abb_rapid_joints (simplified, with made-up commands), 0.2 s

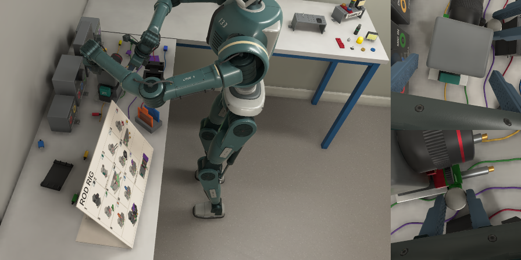R joints 71 20 -91 101 -135 87 94, 479 -39 96, 42 -7 -90, -17 -99 0, 31. L joints 74 20 -73 62 -85 79 118, 567 51 155, -8 -45 -89, -99 17 0, 106. Torso joints 495. Base. Camera 244 1196 1226, -5 -63 -77, -99 -5 10
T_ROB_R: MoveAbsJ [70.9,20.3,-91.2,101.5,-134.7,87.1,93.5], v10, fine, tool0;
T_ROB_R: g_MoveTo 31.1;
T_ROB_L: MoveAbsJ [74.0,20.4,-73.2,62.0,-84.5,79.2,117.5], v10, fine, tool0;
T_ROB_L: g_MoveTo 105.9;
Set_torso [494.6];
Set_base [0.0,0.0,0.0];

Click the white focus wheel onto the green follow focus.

T_ROB_R: g_MoveTo 20.4;
T_ROB_L: MoveAbsJ [71.7,18.3,-74.2,60.3,-85.8,76.4,117.0], v200, fine, tool0;
Set_base [0.1,0.1,0.0];
